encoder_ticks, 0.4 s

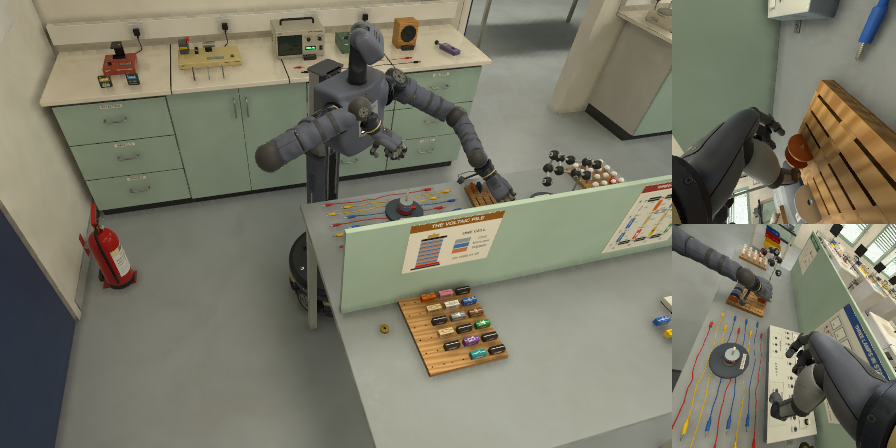R joints 133 76 -93 132 -67 76 -150, 358 -210 349, -6 9 -99, 84 54 0, 40, tips 15 9 116, 15 85 117, 7 43 74, -10 40 66, -22 39 60. L joints 58 37 -68 91 19 -59 4, 688 208 64, 46 52 -72, -74 67 1, 38, tips 15 -10 124, 15 -83 125, 6 -44 74, -10 -40 66, -22 -39 60. Torso joints 712. Base. Camera 1008 -1283 1238, -45 56 -70, 76 65 3
3562,2915,995,3545,1280,2913,347,40,15,9,116,15,85,117,7,43,74,-10,40,66,-22,39,60,2713,2465,1274,3079,2266,1376,2088,38,15,-10,124,15,-83,125,6,-44,74,-10,-40,66,-22,-39,60,712,0,0,2048

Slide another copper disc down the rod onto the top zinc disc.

3562,2915,995,3545,1280,2913,347,40,15,9,116,15,86,117,7,43,75,-10,40,66,-21,39,59,2686,2456,1269,3056,2231,1410,2102,34,15,-15,124,15,-79,125,6,-44,74,-10,-40,66,-21,-39,60,712,0,0,2048
